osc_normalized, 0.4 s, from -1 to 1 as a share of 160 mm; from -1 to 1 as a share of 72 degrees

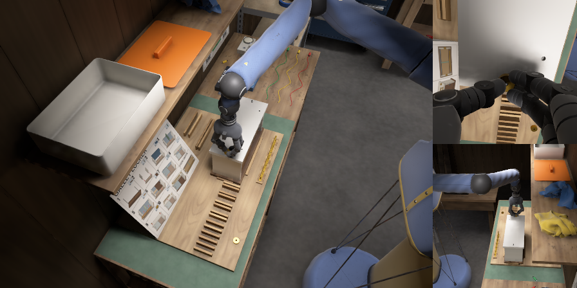R 798 -168 238, 1 0 -100, -99 12 -1, 2, tips 0 -10 173, 15 15 177, -15 14 177. Base. Camera 660 635 1332, 14 -59 -79, -98 -21 -1

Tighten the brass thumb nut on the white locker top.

[0.002, -0.008, 0.000, 0.008, -0.005, -0.364, 1.00, 0.000, 0.000, 0.000, 0.000, -0.007, -0.003, 0.000, 0.000, 0.000, 0.000, 0.000, 0.000]
